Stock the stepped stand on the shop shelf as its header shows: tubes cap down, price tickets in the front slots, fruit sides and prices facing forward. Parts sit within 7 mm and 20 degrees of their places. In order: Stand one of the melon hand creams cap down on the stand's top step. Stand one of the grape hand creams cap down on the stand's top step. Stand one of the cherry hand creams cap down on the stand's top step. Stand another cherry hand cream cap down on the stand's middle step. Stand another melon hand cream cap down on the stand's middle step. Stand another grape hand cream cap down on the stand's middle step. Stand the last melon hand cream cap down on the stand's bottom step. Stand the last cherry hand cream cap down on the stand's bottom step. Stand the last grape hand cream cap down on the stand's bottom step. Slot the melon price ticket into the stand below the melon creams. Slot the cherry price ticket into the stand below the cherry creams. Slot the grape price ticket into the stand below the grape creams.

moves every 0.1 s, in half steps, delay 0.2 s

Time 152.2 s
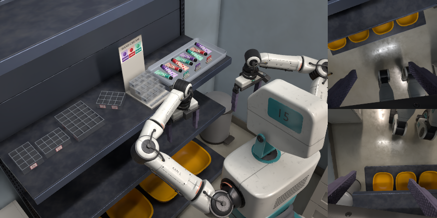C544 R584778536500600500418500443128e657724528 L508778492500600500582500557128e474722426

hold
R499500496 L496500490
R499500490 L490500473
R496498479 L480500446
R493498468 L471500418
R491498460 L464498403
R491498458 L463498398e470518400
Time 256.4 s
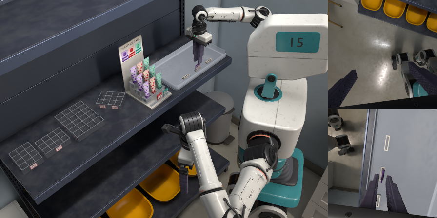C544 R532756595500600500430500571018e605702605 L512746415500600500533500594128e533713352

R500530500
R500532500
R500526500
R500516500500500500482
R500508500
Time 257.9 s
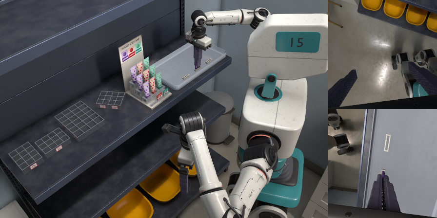C544 R531759594500600500430500571003e604702605 L512746415500600500533500594128e533713352

R437474416497498503500
R427482403496498504500
R424484397494498506500e426466461
R424486397494498506500e425468454
R423486396494498506500e422476448
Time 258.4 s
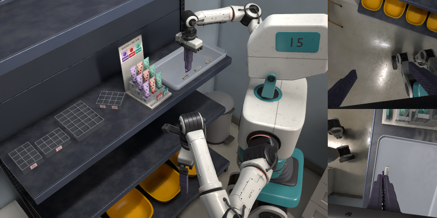C544 R514752571498600497429500570003e587693597 L512746415500600500533500594128e533713352

R419490397494498506500e422484443
R416494400496498507500e422488437
R415498404496498507500e422496431
R415500407494498506500e425504428
R422506417494498506500e433510431
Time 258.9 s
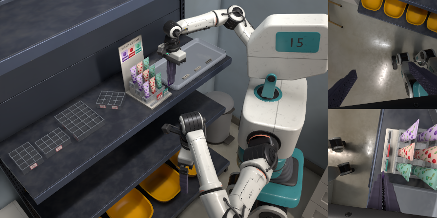C544 R492749543494600493427500569003e564688579 L512746415500600500533500594128e533713352

R433514434
R453528462499500504500
R473536487499500504500
R487532504
R494522506
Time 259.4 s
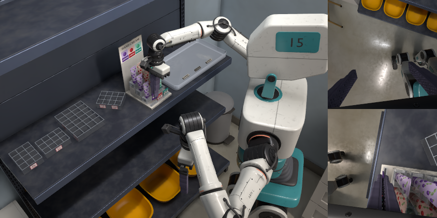C544 R477755528492599491427500568003e551693566 L512746415500600500533500594128e533713352

hold
hold
hold
hold
hold
R500504500
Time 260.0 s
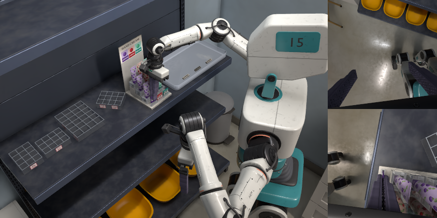C544 R476758529491599490427500568003e551694567 L512746415500600500533500594128e533713352

R500508500
R500510500
R499506501
R499504504
R499502504
R500504503
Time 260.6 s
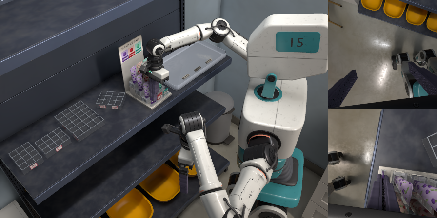C544 R476759529491599490427500568003e550695567 L512746415500600500533500594128e533713352

R500506503503500497500
R500512500511500489500
R497514497520500483500
R497510497515500487500
hold
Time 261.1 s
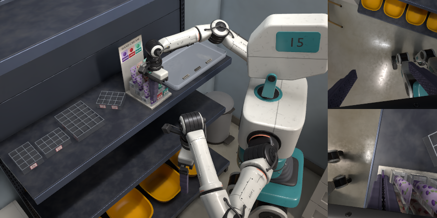C544 R476761529497600495427501568003e546696560 L512746415500600500533500594128e533713352

hold
hold
R499500499500500500510
R499500499500500500509
R500500500
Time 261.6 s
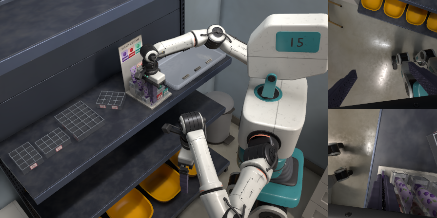C544 R476762529500600500427500568003e545697558 L512746415500600500533500594128e533713352

hold
hold
hold
R500498500
R500490500
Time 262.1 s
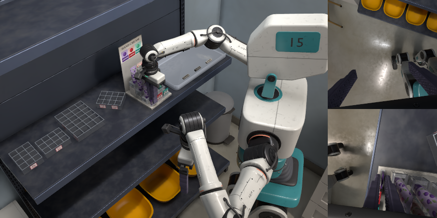C544 R476762529500600500427500568012e545697558 L512746415500600500533500594128e533713352

R501478499
R508464497
R518452496
R547454490
R576466483
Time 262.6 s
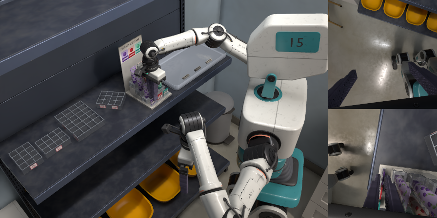C544 R478754529500600500427500568012e547693558 L512746415500600500533500594128e533713352

R596474480e558452549
R606478478500500500540
R607480477499500499540
R600482478500500497540
R575486484500500497540
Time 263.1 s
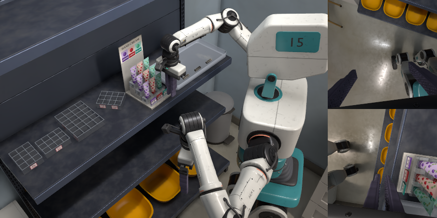C544 R503747523499600500426499568012e562682570 L512746415500600500533500594128e533713352

R548492488499500499540
R523498494499500499540
R507500499500500497540
R500500500500500497540
R500500500499500499540
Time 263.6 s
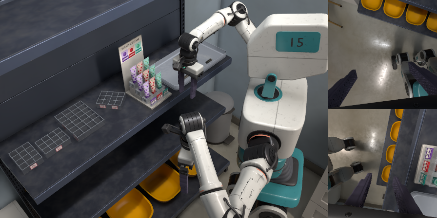C544 R515745521500600500426500568052e568679574 L512746415500600500533500594128e533713352

R500500500500500500540
R500500500500500500538
hold
hold
hold
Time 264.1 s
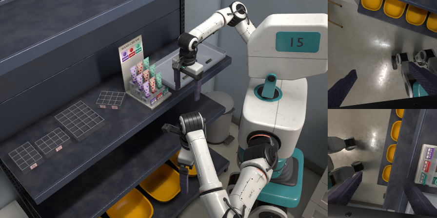C544 R515745521500600500426500568120e568679574 L512746415500600500533500594128e533713352

hold
hold
hold
hold
hold
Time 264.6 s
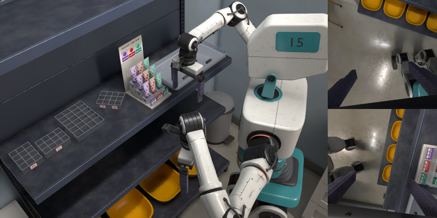C544 R515745521500600500426500568128e568679574 L512746415500600500533500594128e533713352

hold
hold
hold
hold
hold
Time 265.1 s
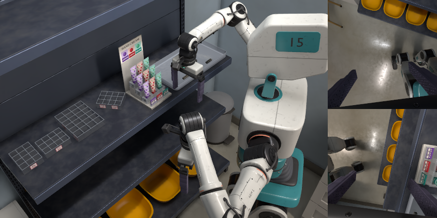C544 R515745521500600500426500568128e568679574 L512746415500600500533500594128e533713352

done
